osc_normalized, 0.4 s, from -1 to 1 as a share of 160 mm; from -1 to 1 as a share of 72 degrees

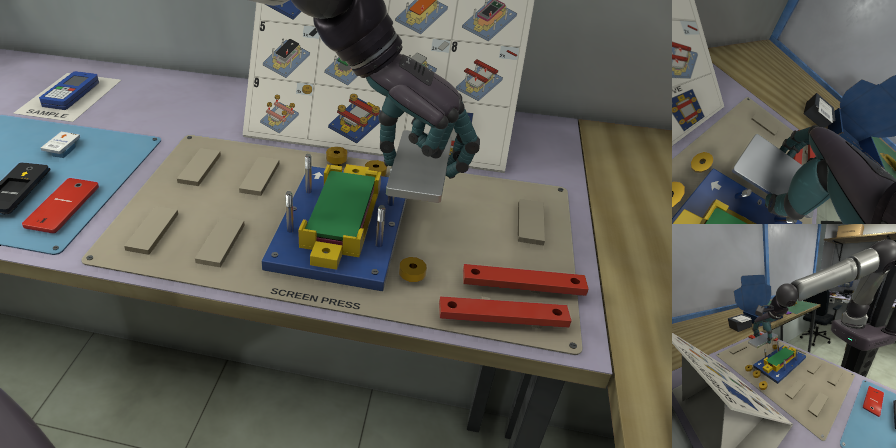R 637 32 106, 2 -1 -100, 50 -87 2, 57, tips 15 10 124, 23 81 125, 6 82 125, -10 43 56, -22 42 51. Camera 105 -317 503, 58 53 -62, 68 -73 2

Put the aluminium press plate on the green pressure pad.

[-0.260, 0.307, -0.180, -0.001, -0.004, 0.008, 0.13, 0.000, 0.000, 0.000, 0.000, 0.000, 0.000, 0.000, 0.000, 0.000, 0.000, 0.000, 0.000, 0.000, 0.000, 0.000]
